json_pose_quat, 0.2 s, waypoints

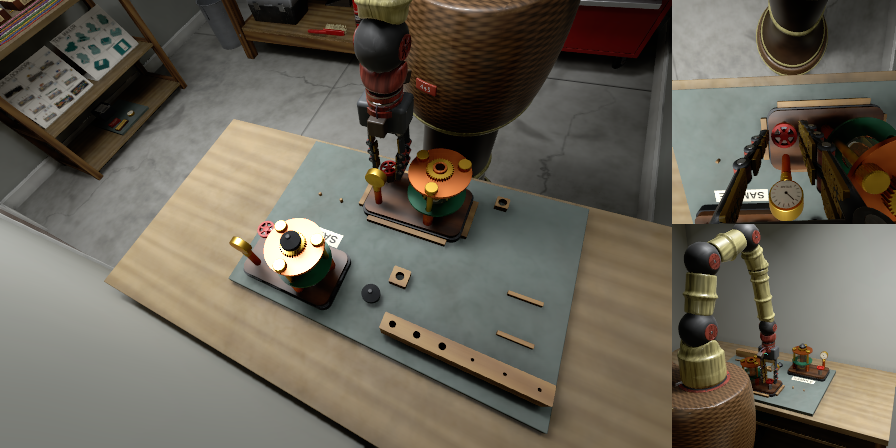R 425 83 100, 1 0 -100, -35 94 -1, 46. Base. Camera 753 421 668, -22 -47 -85, -72 67 -19
{"arm": {"position": [0.425, 0.083, 0.100], "rotation": [0.004, -0.180, 0.984, -0.003], "gripper": 0.046}, "base": [0.000, 0.000, 0.000]}

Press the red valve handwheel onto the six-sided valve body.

{"arm": {"position": [0.425, 0.083, 0.113], "rotation": [-0.002, -0.180, 0.984, -0.002]}, "base": [0.000, 0.001, 0.000]}
